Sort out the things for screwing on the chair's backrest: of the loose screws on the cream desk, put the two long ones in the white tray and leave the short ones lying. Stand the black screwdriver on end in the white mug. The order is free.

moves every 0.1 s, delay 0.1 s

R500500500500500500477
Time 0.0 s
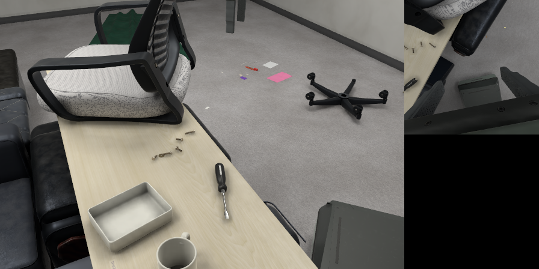C536 R527597530501600500535499594110e549530519

R493500496500498503500
R483499491499495507460
R472498483498491511460
R463496477498487515460
R460494472499484516465
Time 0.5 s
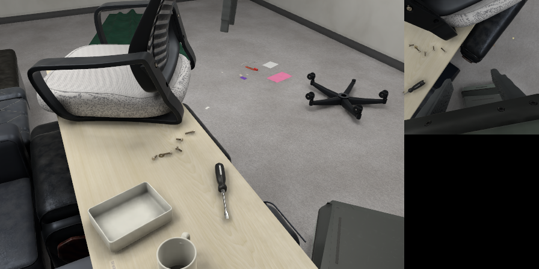C536 R516596523486599497523506597066e548530516

R460491468499482517460
R462490465500481517500
R467489464502480515500
R473489465503480513500
R478490468503482512500
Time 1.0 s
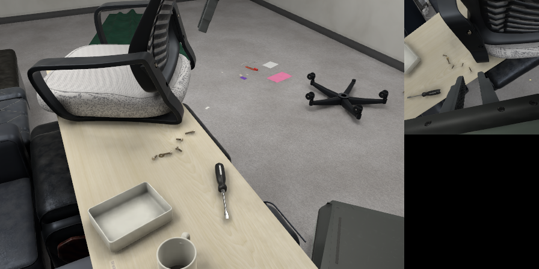C536 R496591504461591489483504598026e546530505

R485492476502487509500
R490494483502491506500
R494496490501494503500
hold
hold
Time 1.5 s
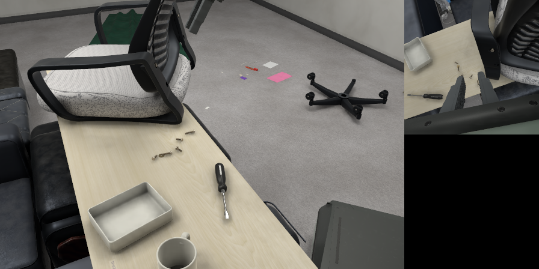C536 R492589497456588486470500595026e546530500

hold
R500501500
R500503500
R500507500e502508499
R500512500e502512499
R500516500e502517499
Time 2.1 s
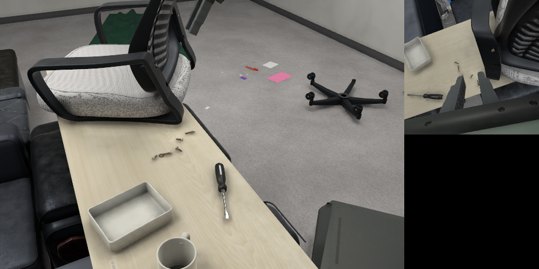C536 R492591497455588486470500595026e546533500

R500519500e501519499
R501522500e500521499
R501526500e498522499
R500528500e497523498
R499528500500500501500e497522499
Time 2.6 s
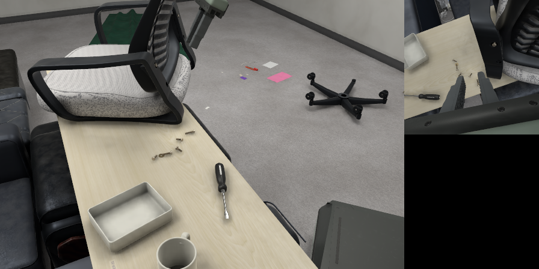C536 R492602497456589486470500595026e545544500

R500526500e499522499
R501526500e500522499
R500526500e500522500
R500527500e499522500
R500527500e499522500
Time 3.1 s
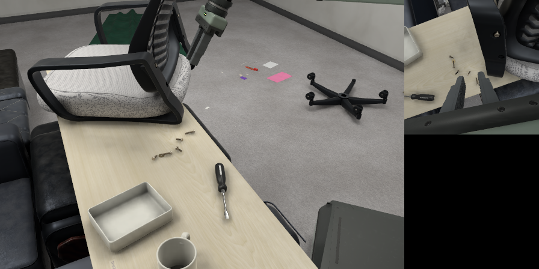C536 R492615497457589487470500595026e545557500

R500527500e499522500
R500527500e499522500
R500527500e500522500
R500525500e501522500
R500525500e501522500
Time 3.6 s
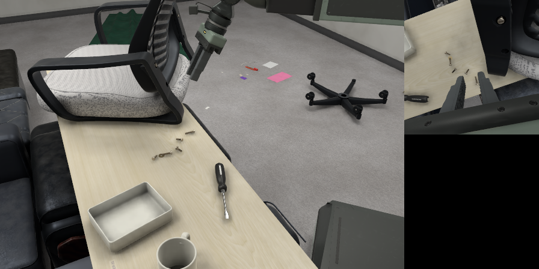C536 R492628497457589487470500595026e545569500

R500526500e500522500
R500526500e499522500
R500526500e500522500
R500526500e500522500
R500527500e499522500
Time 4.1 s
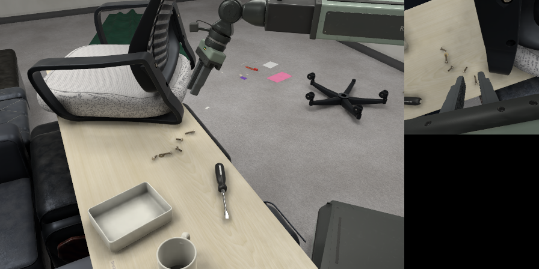C536 R492640497457589487470500595026e545582500

R500527500e500522500
R500527500e499522500
R500525500e500522500
R500526500e500522500
R500526500e500522500
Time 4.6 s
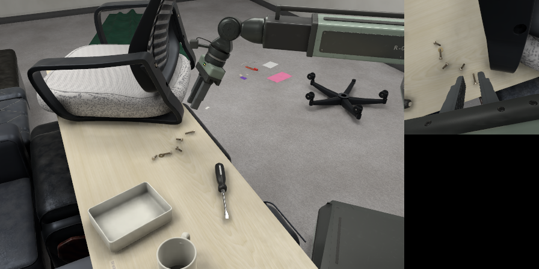C536 R492653497457589487470500595026e545594500

R500526500e500522500
R501526500e500522500
R501526500e500522500
R500524500e501522500
R500521500e503522501
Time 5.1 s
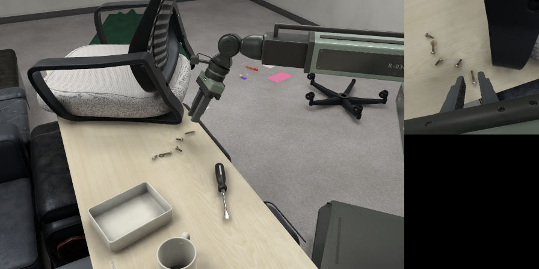C536 R492665497457589487470500595026e545607500

R500517500e503519501
R500511500e501512500
R500506500e500506500
hold
hold
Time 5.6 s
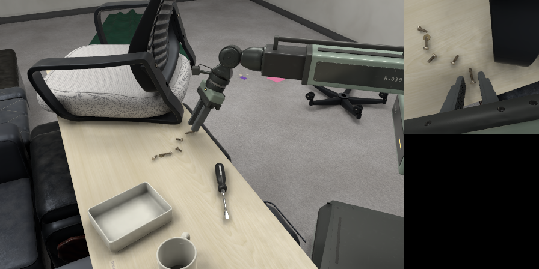C536 R492672497455588486470500595026e546613500

hold
R499502500500499499500
R498504500501498497500
R498505500502498495500
R499506500502498494500
R499506499502499493500
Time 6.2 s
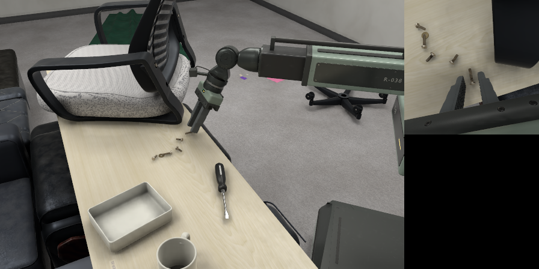C536 R491674497461591487468500595026e541613500

R499506499502499494474
R500504500502500495500
R500503500502500496500
hold
R500500500
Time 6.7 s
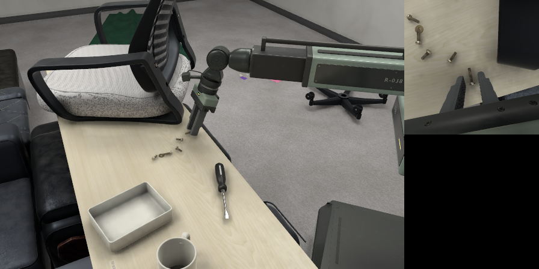C536 R491676497469595490467500594011e536613498

hold
hold
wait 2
R500498500
R500491500e501492501
R500483500e501483501
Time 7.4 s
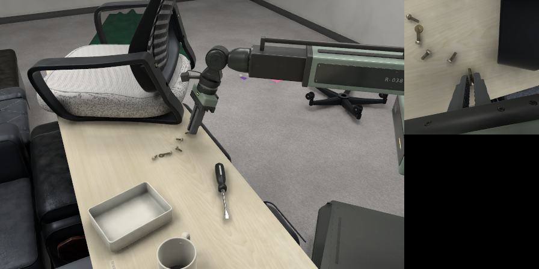C536 R491674497469594489467500594011e536611498

R500476500e502479501
R500472500e504477502
R500471500e504478502
R500472500e503478501
R500475500e500478500
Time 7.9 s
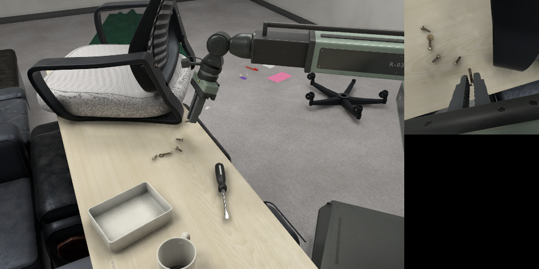C536 R491662497467594489467500594011e537599498

R500482500e497481500
R500492500500500499500
R500499500
hold
hold
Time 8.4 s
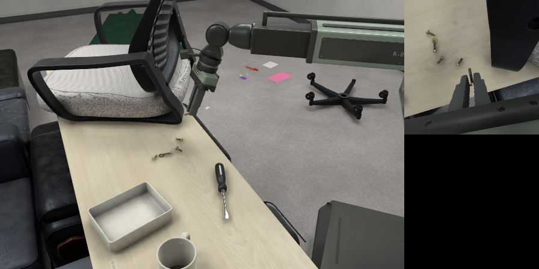C536 R491658497469594489467500594011e536594498

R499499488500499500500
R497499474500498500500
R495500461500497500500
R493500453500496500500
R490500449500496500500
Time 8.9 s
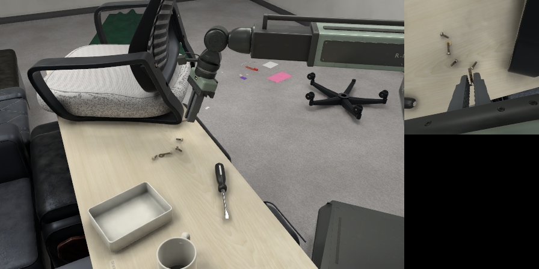C536 R489658482469594488463500593011e534594486

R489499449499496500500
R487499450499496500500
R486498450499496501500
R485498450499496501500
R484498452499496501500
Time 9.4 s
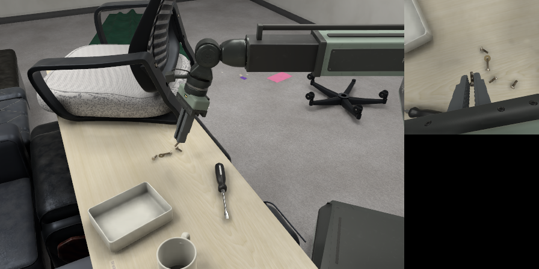C536 R482657455470594486457500590011e527594465

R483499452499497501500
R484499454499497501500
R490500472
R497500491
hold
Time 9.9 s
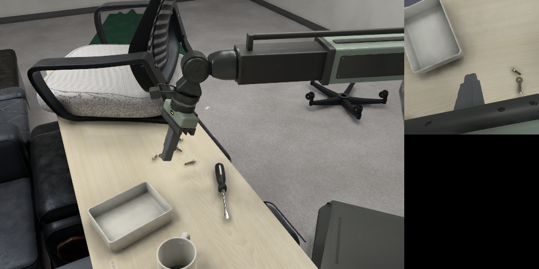C536 R475657437469594484453500588000e521594450

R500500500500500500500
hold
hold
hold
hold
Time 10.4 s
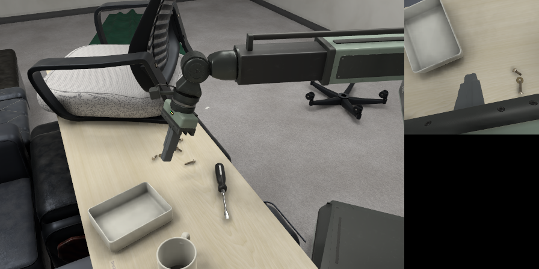C536 R475657437469594484453500588000e521594450

hold
hold
hold
R509500509500502500511
R519500518500505500522
R529499527500508500500
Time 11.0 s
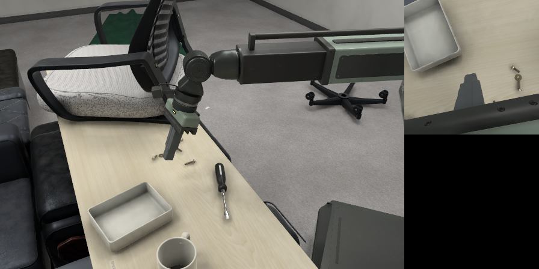C536 R479657441469594485456500590000e525594453

R534499532499510501526
R531496533498511504500
R524494528498510506500
R514494520498508507500
R505494511498505506500
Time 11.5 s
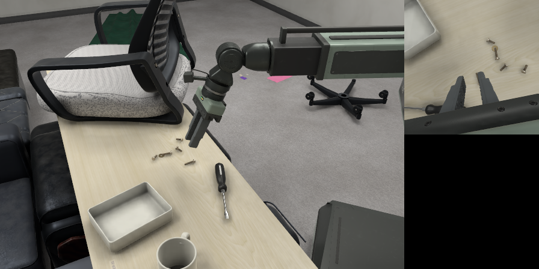C536 R493655456459590488473500596026e545594464

R501496505
hold
hold
hold
R500502500
R500508500e501509499
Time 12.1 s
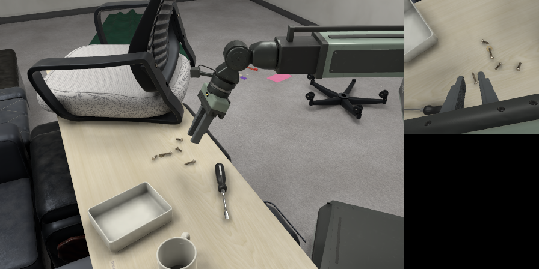C536 R493654457456589488474500597026e547595465

R500517500e500516499
R500524500e498522499
R500528500e497523498
R500528500e497523498
R500527500e499522499
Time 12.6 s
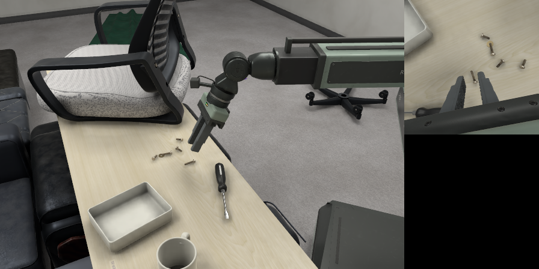C536 R493664457458590489474500597026e546605465

R500523500e502522500
R500515500e505518500
Re504508500
hold
R500499500
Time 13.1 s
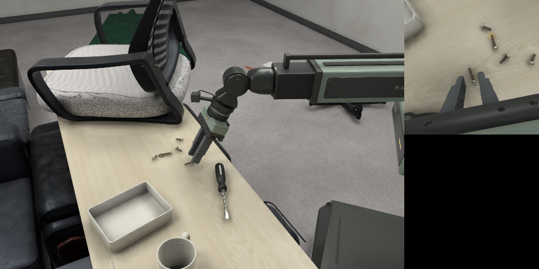C536 R493672457456589488474500597026e547612465

hold
hold
R500502500501498499500
R499504500501496497500
R499505501502495495500
R499506501502496494500
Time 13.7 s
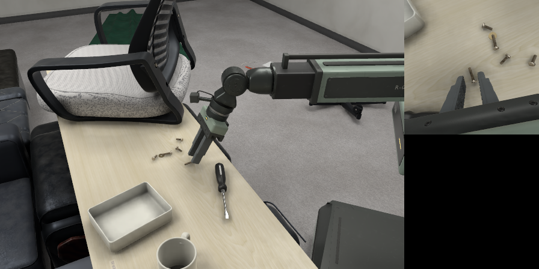C536 R493673457459591488471500596026e544612466

R499506500502498493500
R499505499502499493474
R500504500502500495500
R500503500501500497500
hold
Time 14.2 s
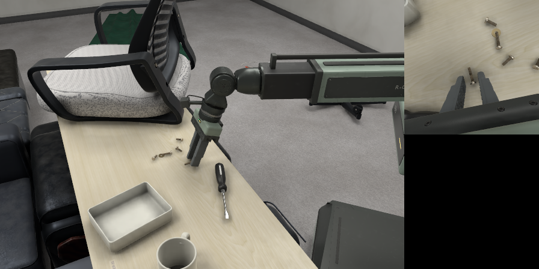C536 R493676457470595490468500595026e538612464

R500500500500500499500
hold
hold
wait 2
R500498499
R500492499e500492500
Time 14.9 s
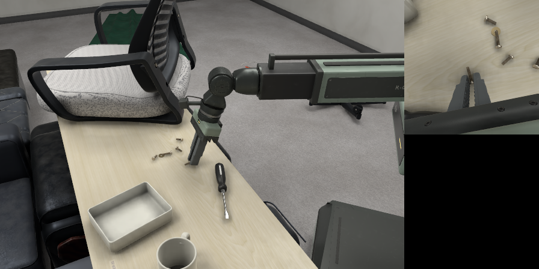C536 R493676457471595490468500595011e537612464

R500483500e501484500
R500475501e502479501
R500471500e504477501
R500470500e505478501
R500472500e502478500
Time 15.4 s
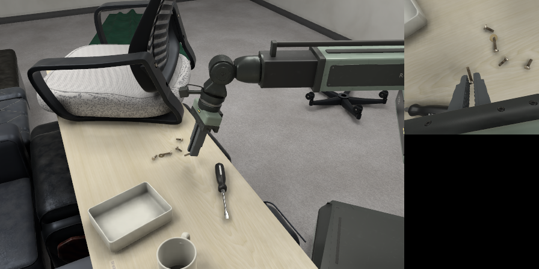C536 R493663457469595489468500595011e538601464

R500476500e499478499
R500483500e496482498
hold
hold
hold
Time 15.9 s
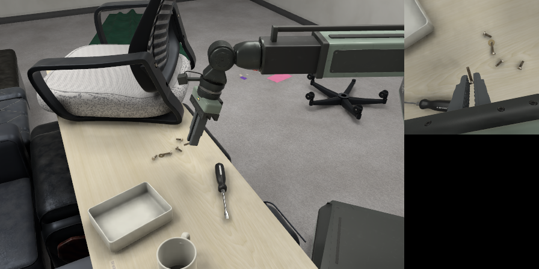C536 R493658457471595490468500595011e537594464

hold
hold
R493499491500499501500
R485499481500497501500
R477499470500495501500
R473498464499495502500
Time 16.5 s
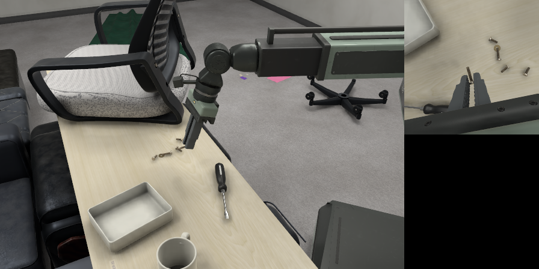C536 R487658450470595489464500593011e532594458

R473498460499495502500
R474498458499494502500
R475498457499494502500
R476498457499495502500
R478498456499495501500
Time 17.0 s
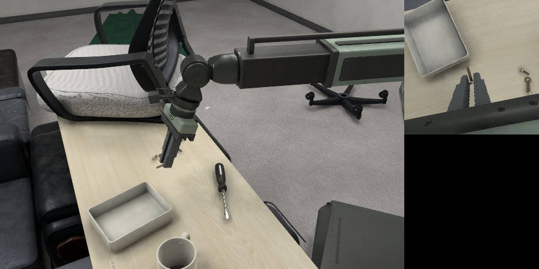C536 R472657425469594485455499589011e518594441

R479498456499494501500
R482498461499495501500
R487498468499496501500
R491499477499497501500
R494499484
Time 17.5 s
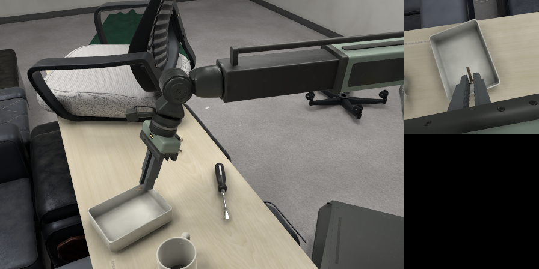C536 R464657409469593481448500585011e509594427

R497499492
hold
hold
hold
R500502500
R500508500e500509501
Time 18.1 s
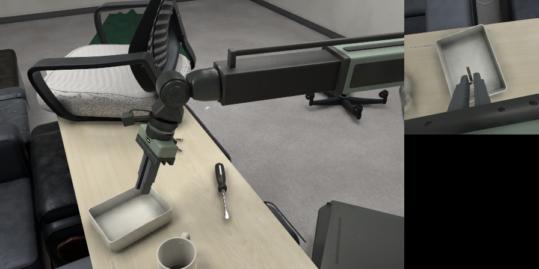C536 R463657407469593481448500585011e509594425

R500517500e499516500
R500524500e498522500
R500528500e497523499
R500529500e496522498
R500527500e498522499
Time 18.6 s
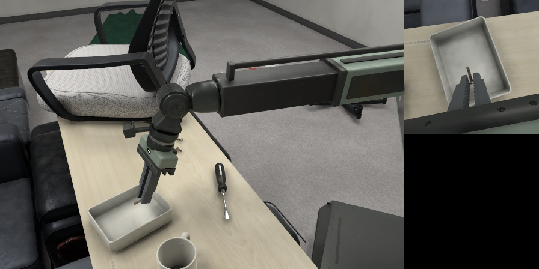C536 R463667406470593481448500585011e508605425

R500523500e502522502
R500514500e503516503
hold
hold
hold
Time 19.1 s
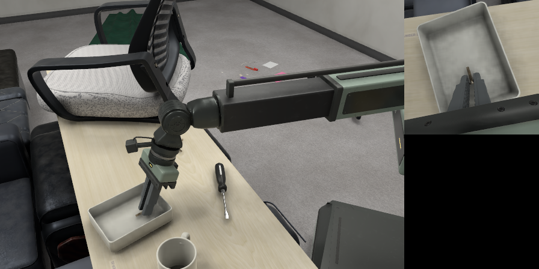C536 R463674406469593481448500585011e509612425

hold
R500500500500500500513
hold
hold
hold
hold
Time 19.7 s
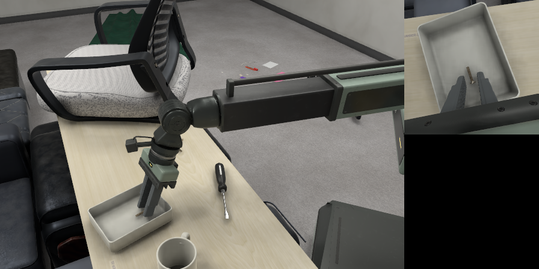C536 R463674406469593481448500585024e509612425

hold
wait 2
R500498500
R500491500e500492501
R500483500e500483501
R500476500e501479501
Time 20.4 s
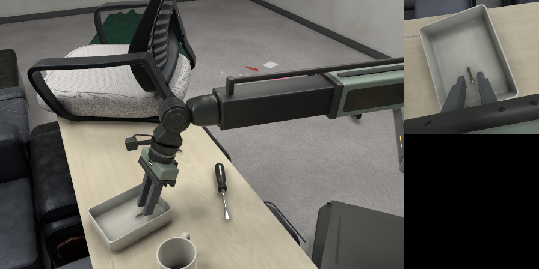C536 R463671406469593481448500585024e509608425

R500475500e501478501
R500478500e500478500
R500485500e499485500
hold
hold
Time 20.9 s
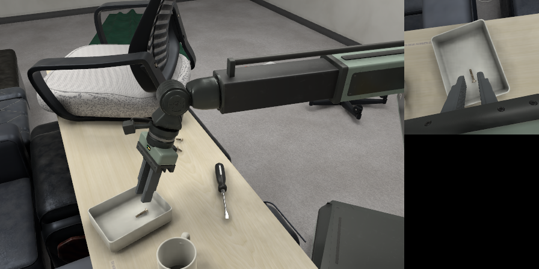C536 R463662406469593481448500585024e508599425

hold
hold
R502500512500501500500
R504500526500503500500
R506500539500505500500
R507501546500506499500
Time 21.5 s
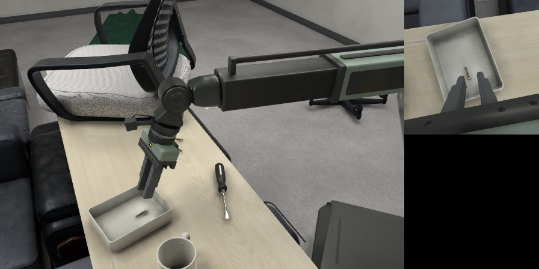C536 R464662414468593482450500587024e511600433

R508501551500506499500
R509500551500507500500
R510499551500507501500
R509499551500507502500
R509498551500508502500
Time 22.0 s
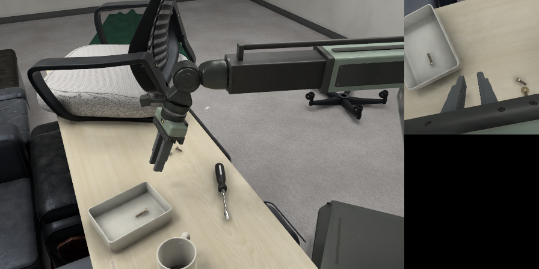C536 R469662441466593485461501592024e518600455

R508497550500508503500
R507495545499507504500
R505496537499506505500
R503496527499504504500
R501497518500503503500
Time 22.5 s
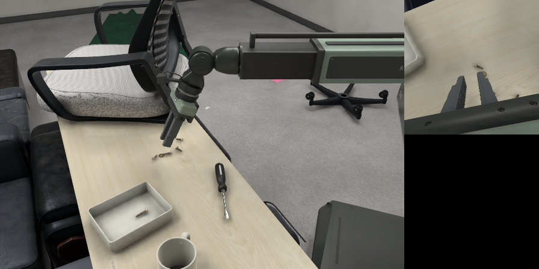C536 R473660464458590488473500596024e527600472

R500498509
hold
hold
hold
R500502500
R500508500e500508501
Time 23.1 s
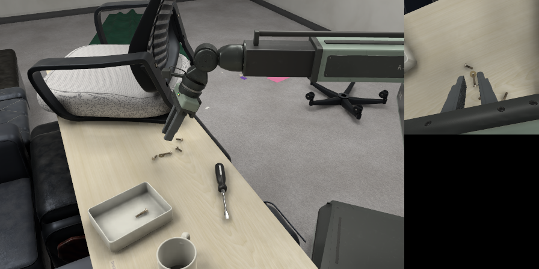C536 R473660467456589489475500597024e528600474

R500517500e499516500
R500523500e499522500
R500525500e499523500
R500521500e500522501
R500514500e501515501
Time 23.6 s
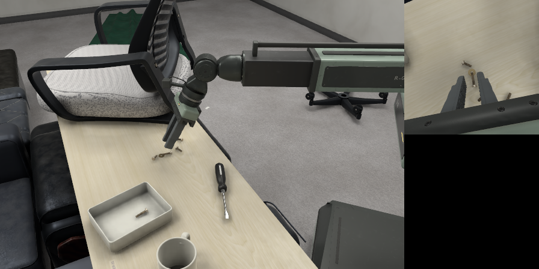C536 R473670467456589489475500597024e527611474

hold
hold
hold
hold
R502502500500501498500
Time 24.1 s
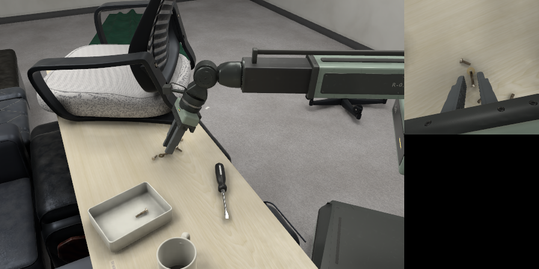C536 R473672467456589489475500597024e527612474

R503504501501502496500
R503506501501503495500
R503506501502502494500
R502506500502501493500
R500505500501500493476
